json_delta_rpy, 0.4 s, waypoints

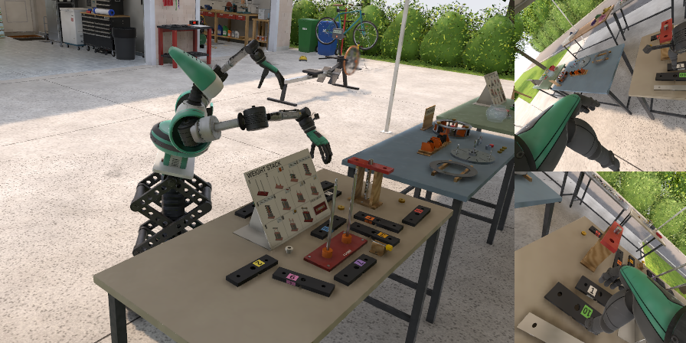R 666 -133 160, 3 2 -100, 72 -69 1, 72, tips 15 5 125, 21 92 125, 4 93 125, -12 93 121, -28 94 107. L 458 232 416, 0 0 -100, -100 0 0, 96, tips 15 12 123, 21 -106 124, 4 -106 125, -13 -107 122, -28 -104 102. Base. Camera 140 -2188 907, 10 92 -37, 99 -9 5

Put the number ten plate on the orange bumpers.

{"right": {"position": {"x": -0.4, "y": -1.4, "z": -90.1}, "rotation": {"roll": 0.1, "pitch": 0.0, "yaw": -0.1}, "grip": 0.79, "thumb": {"thumb_x": 0.0, "thumb_y": -3.9, "thumb_z": -1.0}, "index": {"index_x": 0.0, "index_y": 0.3, "index_z": 0.6}, "middle": {"middle_x": 0.0, "middle_y": -0.4, "middle_z": 0.0}, "ring": {"ring_x": -0.1, "ring_y": 0.3, "ring_z": 0.0}, "little": {"little_x": -0.1, "little_y": 0.2, "little_z": 0.3}}, "left": {"position": {"x": -0.4, "y": 0.0, "z": 0.5}, "rotation": {"roll": 0.0, "pitch": -0.1, "yaw": 0.0}}, "base": {"forward": 0.0, "left": -0.2, "turn_left": 0.0}}
